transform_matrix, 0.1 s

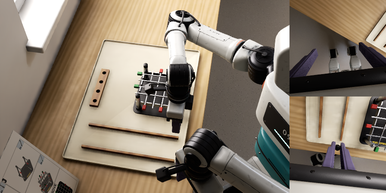R 326 -274 102, 1 1 -100, -61 -79 -1, 15. L 441 24 263, 0 0 -100, 0 -100 0, 128. Camera 704 362 1260, -24 -55 -80, -90 44 -4
right matrix: 0.792 -0.611 0.009 0.326 -0.611 -0.792 0.006 -0.274 0.004 -0.010 -1.000 0.102; gripper: 0.015
left matrix: 1.000 0.001 -0.001 0.441 0.001 -1.000 -0.002 0.024 -0.001 0.002 -1.000 0.263; gripper: 0.128

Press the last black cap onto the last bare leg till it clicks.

right matrix: 0.792 -0.611 -0.001 0.295 -0.611 -0.792 0.000 -0.332 -0.001 0.001 -1.000 0.115; gripper: 0.000
left matrix: 1.000 0.002 0.000 0.441 0.002 -1.000 -0.001 0.024 0.000 0.001 -1.000 0.263
